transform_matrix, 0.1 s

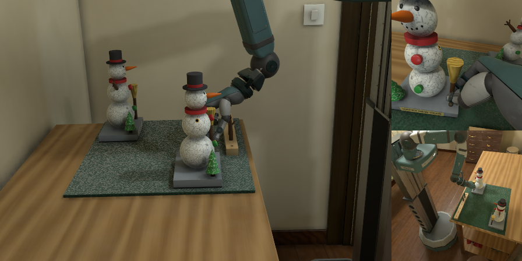R 452 196 81, 16 54 -82, 97 -25 2, 0, tips 16 36 124, 16 56 126, 6 45 63. Base. Camera 467 1360 517, 2 -94 -34, -100 -1 -3
matrix: 0.194 0.968 0.157 0.452 0.802 -0.248 0.544 0.196 0.566 0.020 -0.824 0.081; gripper: 0.000; thumb: 0.016 0.036 0.124; index: 0.016 0.056 0.126; middle: 0.006 0.045 0.063
base: 0.000 0.000 0.000

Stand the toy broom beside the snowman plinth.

matrix: 0.194 0.968 0.157 0.452 0.802 -0.249 0.543 0.195 0.565 0.020 -0.825 0.080; thumb: 0.017 0.045 0.121; index: 0.018 0.045 0.123
